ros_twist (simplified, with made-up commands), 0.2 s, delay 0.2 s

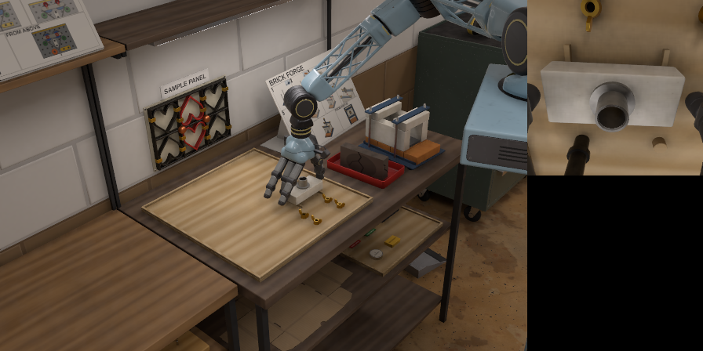R 677 -196 52, 0 0 -100, 34 94 0, 143, tips 0 -85 177, 30 124 157, 0 81 180, -30 123 158. Base. Camera 59 1307 1052, 38 -77 -51, -91 -42 -5

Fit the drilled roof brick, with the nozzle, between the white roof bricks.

twist: {linear: {x: 0.000, y: 0.000, z: 0.000}, angular: {x: 0.00, y: 0.00, z: 0.00}}
gripper: {position: 0.147}
thumb: {thumb_x: 0.000, thumb_y: -0.056, thumb_z: -0.017}
index: {index_x: 0.000, index_y: 0.027, index_z: -0.024}
middle: {middle_x: 0.000, middle_y: 0.097, middle_z: -0.023}
ring: {ring_x: 0.000, ring_y: 0.033, ring_z: -0.028}
cmd_vel: {linear: {x: 0.000, y: 0.000}, angular: {z: 0.00}}
